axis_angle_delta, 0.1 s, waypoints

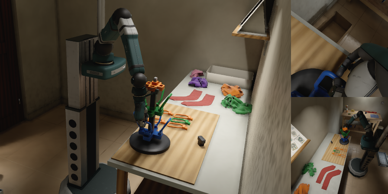R 489 -316 1044, 17 50 -85, -1 -86 -51, 0, tips 18 34 107, 20 54 108, 7 45 63. Base. Camera 906 -1514 1727, -31 87 -39, 93 36 7

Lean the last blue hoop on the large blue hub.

position: 0.0 0.0 -0.1; rotation: -0.40 0.35 0.84 0.5; gripper: 0.0; thumb: 0.2 0.8 -0.4; index: 0.1 -0.7 -0.3; middle: 0.0 0.0 0.0
base: 0.0 0.0 0.0
